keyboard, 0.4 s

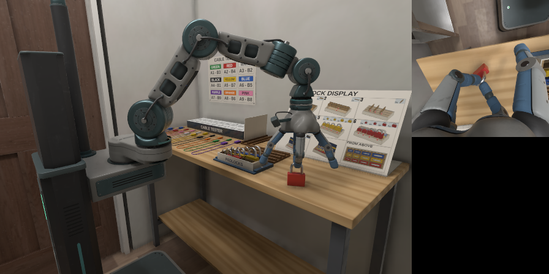R 264 250 660, 0 100 0, 27 0 96, 2, tips 0 -11 155, 99 0 155, 0 9 154, -99 0 155. Base. Camera 1146, -1 24 97, 100 4 0

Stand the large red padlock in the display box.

> a13 r24 w4 e4 x2 thumb 0 -4 3 index -1 0 1 middle 0 4 5 ring 1 0 1
